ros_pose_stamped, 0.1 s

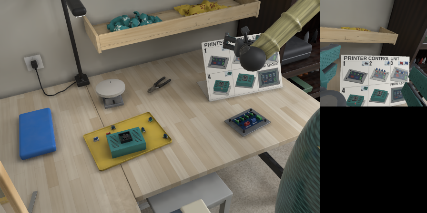R 610 -335 395, 65 -74 -17, -76 -65 -10, 112. Camera 22 687 958, 57 -54 -62, -71 -71 -4
pose: {position: {x: 0.6102, y: -0.3346, z: 0.3951}, orientation: {x: 0.683, y: -0.348, z: 0.598, w: 0.234}}
gripper: {position: 0.1119}

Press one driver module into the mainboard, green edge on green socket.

pose: {position: {x: 0.6104, y: -0.3340, z: 0.3948}, orientation: {x: 0.683, y: -0.347, z: 0.598, w: 0.234}}
